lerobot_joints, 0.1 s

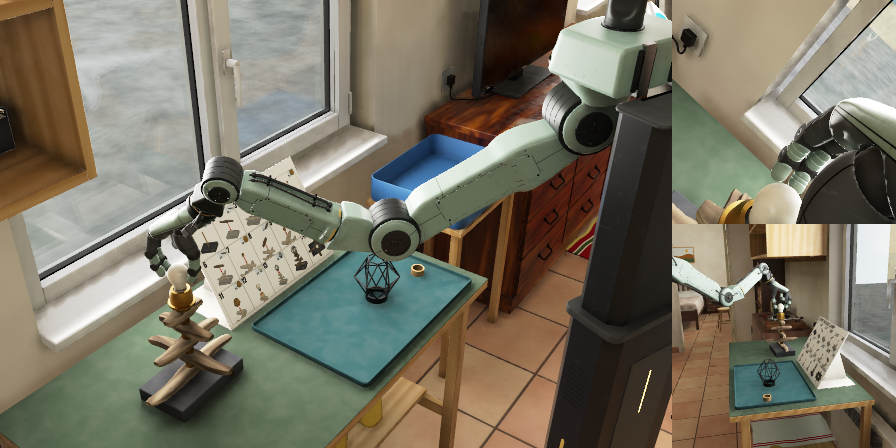R joints -63 51 67 -19 -86 28, 470 669 312, 0 -1 -100, 86 52 0, 50, tips 19 20 149, 31 89 150, 8 89 150, -13 51 68. Torso joints 704. Base. Camera -765 1049 1196, 72 -45 -53, -53 -85 0
{"j1.pos": -63.5, "j2.pos": 51.3, "j3.pos": 66.8, "j4.pos": -19.0, "j5.pos": -86.3, "j6.pos": 28.1, "grip.pos": 43, "thumb_x.pos": 19.3, "thumb_y.pos": 20.4, "thumb_z.pos": 148.5, "index_x.pos": 30.7, "index_y.pos": 89.2, "index_z.pos": 149.7, "middle_x.pos": 8.4, "middle_y.pos": 88.9, "middle_z.pos": 149.8, "ring_x.pos": -13.2, "ring_y.pos": 51.3, "ring_z.pos": 67.8, "t1.pos": 704.1, "forward.pos": 0.0, "left.pos": 0.0, "turn_left.pos": 0.0}

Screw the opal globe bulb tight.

{"j1.pos": -59.9, "j2.pos": 49.9, "j3.pos": 69.7, "j4.pos": -5.9, "j5.pos": -83.2, "j6.pos": 8.7, "grip.pos": 42, "thumb_x.pos": 19.3, "thumb_y.pos": 22.4, "thumb_z.pos": 148.5, "index_x.pos": 30.7, "index_y.pos": 89.3, "index_z.pos": 149.7, "middle_x.pos": 8.4, "middle_y.pos": 89.0, "middle_z.pos": 149.7, "ring_x.pos": -13.2, "ring_y.pos": 50.3, "ring_z.pos": 74.8, "t1.pos": 704.1, "forward.pos": 0.0, "left.pos": 0.0, "turn_left.pos": 0.0}
